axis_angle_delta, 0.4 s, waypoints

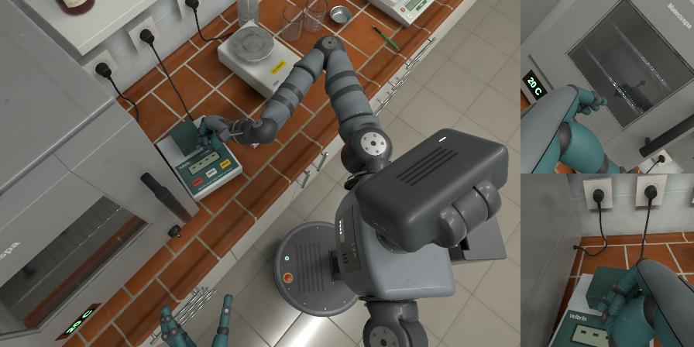R 454 -285 125, 57 30 -76, 49 -87 2, 0, tips 21 44 80, 17 49 125, 6 44 75, -10 40 66, -22 39 60. L 425 116 282, 15 -99 -1, -99 -15 -5, 96, tips 15 12 123, 21 -106 124, 4 -106 125, -13 -107 122, -28 -104 102. Camera 312 89 958, -2 -33 -94, -100 4 1

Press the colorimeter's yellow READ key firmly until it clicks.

right position: -1.9 0.5 -0.2; rotation: -0.29 0.00 0.96 16.9; thumb: 0.0 0.0 0.0; index: 0.0 0.0 0.0; middle: 0.0 -0.1 0.1; ring: 0.0 0.0 0.0; little: 0.0 0.0 0.0
left position: 0.0 0.0 0.0; rotation: 0.53 -0.10 0.84 0.1
